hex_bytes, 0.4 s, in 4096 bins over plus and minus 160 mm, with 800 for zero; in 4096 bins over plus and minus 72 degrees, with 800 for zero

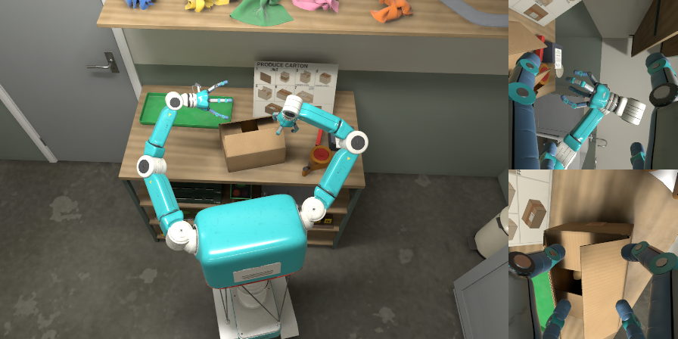R 133 1365 1109, -8 94 34, -55 24 -80, 77, tips 0 -45 123, 45 0 123, 0 45 123, -45 0 123. L -119 1242 1141, 96 20 20, -1 -69 72, 126, tips 0 73 124, 73 0 123, 0 -72 124, -73 0 123. Base. Camera 1642, 0 84 54, 100 0 0

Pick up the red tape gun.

80180380480080080061C8008008008008008008008008008008008009466B486A800800800000800800800800800800800800800800800800800800800
